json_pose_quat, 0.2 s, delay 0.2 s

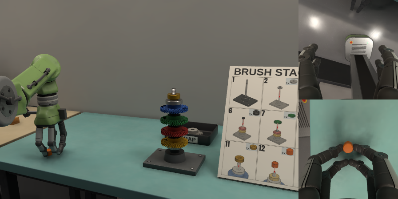R 549 -155 16, -1 0 -100, 100 -3 -1, 16, tips 19 -16 146, 18 16 146, -18 7 143, -18 -6 143. L 345 178 166, 0 0 -100, 0 -100 0, 126, tips 18 74 147, 18 -74 147, -18 -74 147, -18 74 147. Base. Camera -233 -551 360, 97 11 -23, 11 -99 -4
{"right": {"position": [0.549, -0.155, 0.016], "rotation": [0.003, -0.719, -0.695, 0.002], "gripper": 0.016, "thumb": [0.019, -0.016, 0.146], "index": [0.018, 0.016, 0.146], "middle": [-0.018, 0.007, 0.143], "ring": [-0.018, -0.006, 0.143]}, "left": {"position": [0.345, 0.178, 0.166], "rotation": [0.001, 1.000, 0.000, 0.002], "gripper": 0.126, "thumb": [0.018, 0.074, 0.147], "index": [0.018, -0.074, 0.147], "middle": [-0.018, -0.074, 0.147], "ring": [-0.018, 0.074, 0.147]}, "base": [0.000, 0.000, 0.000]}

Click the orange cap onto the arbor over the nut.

{"right": {"position": [0.546, -0.182, 0.068], "rotation": [0.002, -0.733, -0.681, 0.002], "gripper": 0.002, "thumb": [0.019, -0.008, 0.143], "index": [0.018, 0.003, 0.141], "middle": [-0.018, 0.003, 0.141], "ring": [-0.018, -0.002, 0.142]}, "base": [0.000, 0.000, 0.001]}
